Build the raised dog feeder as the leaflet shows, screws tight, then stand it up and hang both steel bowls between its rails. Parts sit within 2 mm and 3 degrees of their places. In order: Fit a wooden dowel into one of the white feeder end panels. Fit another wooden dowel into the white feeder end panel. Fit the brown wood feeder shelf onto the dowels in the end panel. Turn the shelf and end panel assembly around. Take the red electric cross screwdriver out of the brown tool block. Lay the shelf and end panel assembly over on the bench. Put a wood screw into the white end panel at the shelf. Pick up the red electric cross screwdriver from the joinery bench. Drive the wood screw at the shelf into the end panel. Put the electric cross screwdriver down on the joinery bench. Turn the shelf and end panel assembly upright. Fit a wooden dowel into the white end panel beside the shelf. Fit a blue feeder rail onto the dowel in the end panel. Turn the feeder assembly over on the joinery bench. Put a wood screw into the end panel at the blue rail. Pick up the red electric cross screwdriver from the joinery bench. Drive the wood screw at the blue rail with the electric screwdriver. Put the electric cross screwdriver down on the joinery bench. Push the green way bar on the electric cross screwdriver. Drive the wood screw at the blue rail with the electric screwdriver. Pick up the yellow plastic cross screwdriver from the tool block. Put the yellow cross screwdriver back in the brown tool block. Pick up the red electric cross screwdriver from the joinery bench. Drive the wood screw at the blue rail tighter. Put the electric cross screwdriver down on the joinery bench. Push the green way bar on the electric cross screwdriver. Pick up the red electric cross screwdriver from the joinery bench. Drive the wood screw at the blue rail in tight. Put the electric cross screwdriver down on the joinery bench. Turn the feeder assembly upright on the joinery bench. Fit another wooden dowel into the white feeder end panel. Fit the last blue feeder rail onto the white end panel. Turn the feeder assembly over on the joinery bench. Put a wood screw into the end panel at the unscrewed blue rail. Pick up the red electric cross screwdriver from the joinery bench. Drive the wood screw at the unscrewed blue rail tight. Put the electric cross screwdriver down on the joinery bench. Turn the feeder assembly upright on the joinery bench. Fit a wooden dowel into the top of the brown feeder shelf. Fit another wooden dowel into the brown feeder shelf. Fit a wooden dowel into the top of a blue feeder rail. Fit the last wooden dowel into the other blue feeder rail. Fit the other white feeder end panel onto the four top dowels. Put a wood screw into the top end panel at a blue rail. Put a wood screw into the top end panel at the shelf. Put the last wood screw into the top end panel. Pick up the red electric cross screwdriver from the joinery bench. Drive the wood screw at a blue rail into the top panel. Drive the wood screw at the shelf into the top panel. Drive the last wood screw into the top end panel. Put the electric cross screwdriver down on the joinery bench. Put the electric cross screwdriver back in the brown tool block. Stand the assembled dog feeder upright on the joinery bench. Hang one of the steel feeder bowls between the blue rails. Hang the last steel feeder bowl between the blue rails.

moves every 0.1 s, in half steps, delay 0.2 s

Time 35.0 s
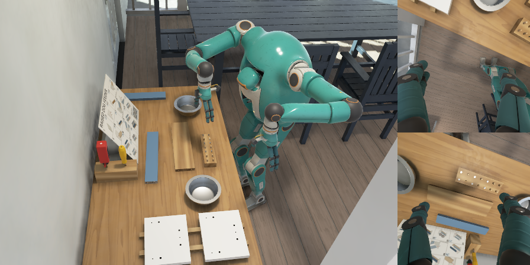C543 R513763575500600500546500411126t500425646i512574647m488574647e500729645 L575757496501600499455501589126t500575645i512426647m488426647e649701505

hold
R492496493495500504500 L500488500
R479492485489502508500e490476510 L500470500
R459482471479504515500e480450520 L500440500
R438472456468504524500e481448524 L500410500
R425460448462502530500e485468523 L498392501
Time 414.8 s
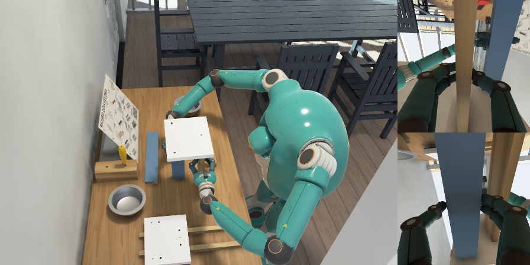C543 R483775516513502401599497513062t500460645i512539646m488539647e531742614 L510763495488499599401501488011t500514645i512486646m488486646e569748386

Rt500500501i500499500m500499500
Rt500515497i500489498m500489498
Rt500531491i500477495m500477495
Rt500541483i500468491m500468491
R500500500
Rt500540483i500467490m500466490
Ri500466490
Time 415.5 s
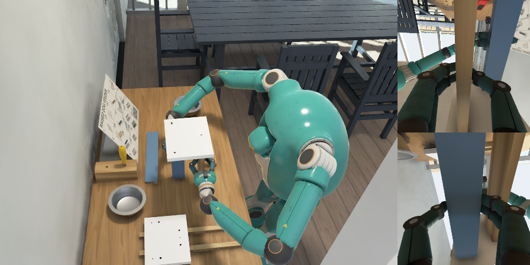C543 R483775516513502401599497513053t500465645i512535646m488535646e531742614 L510763495488499599401501488011t500514645i512486646m488486646e569748386

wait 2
L500498500498500501500
R501500502498500501500
R501500502498498501500 L500500500498502504500
R502500503498496501500 L501500502498504504500
R502502503497494502500 L501500502497504502500
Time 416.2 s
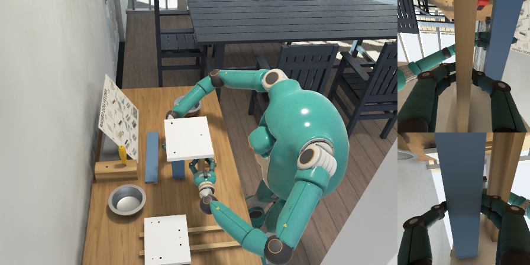C543 R483775516513502401599497513053t500465645i512536646m488535646e531742614 L510763495488500599401500488011t500514645i512486646m488486646e569748386

R505502504497494502500 L500500500497504502500
R505502504498496504500 L499500498497504502500
R505502504498496504500 L499500498497502502500
L499500498498502504500
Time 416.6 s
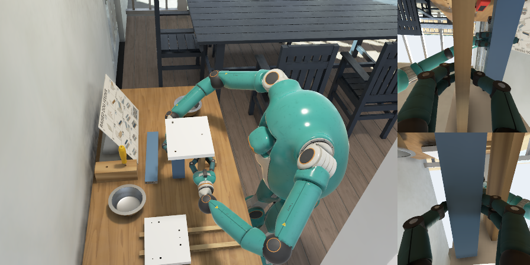C543 R484775516516500401599499516053t500466644i512536646m488536647e530743613 L510763496491501600400499491011t500514645i512485646m488486646e568747386

hold
R503502500500496500500 L498500497498500501500
hold
Lt500465478i500533481
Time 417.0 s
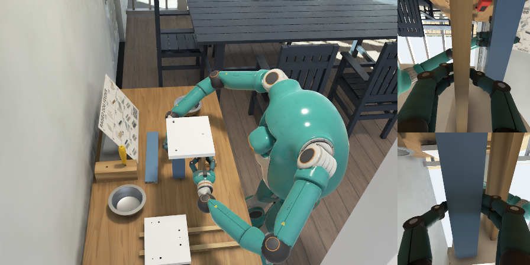C543 R484776517516499401599500516053t500466644i512536647m488536647e531744613 L511763496493502600400497493011t500514645i512485647m488486646e567747387

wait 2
Rt500521495i500482496m500482496
Rt500501500i500499500m500499500
Rt500499500i500501500m500501500 L498502497
Rt500498500i500503500m500503500
Rt500498500i500504500m500504500
Rt500493500i500508500m500508500
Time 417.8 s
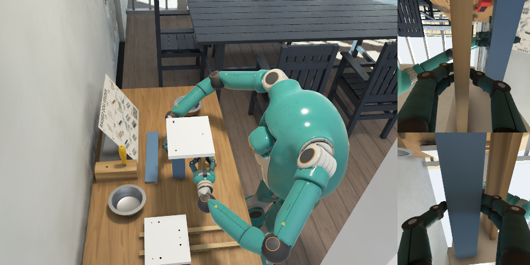C543 R484776517517499401599500517058t500463645i512538647m488537647e531744613 L511763496493502600400497493011t500514645i512485646m488486646e567747387

R500498500t500488501i500509500m500509500
Rt500488501
Rt500494501
Rt500499500
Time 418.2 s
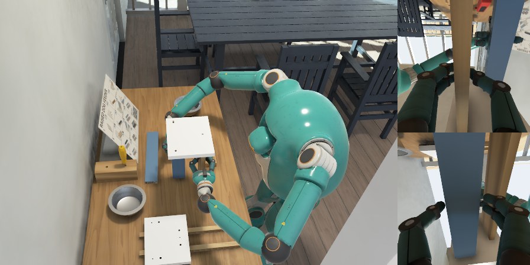C543 R485776517518499402598500518075t500454645i512545647m488545647e530744612 L510763496493502600400497493011t500514645i512485646m488486646e567747387

hold
Rt500501500
hold
R500500503
R498500514
R492500530
R491500539
R493500535
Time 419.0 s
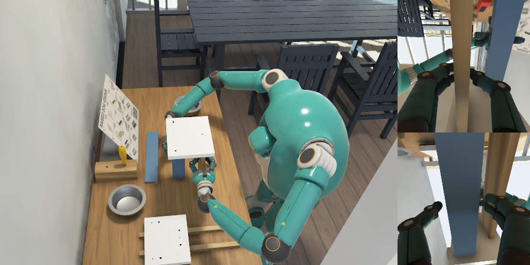C543 R484776519518499402598500518080t500451646i512548647m488547647e531743613 L510763496493502600400497493011t500514645i512485646m488486646e567747387

R495500524
R497500510
hold
hold
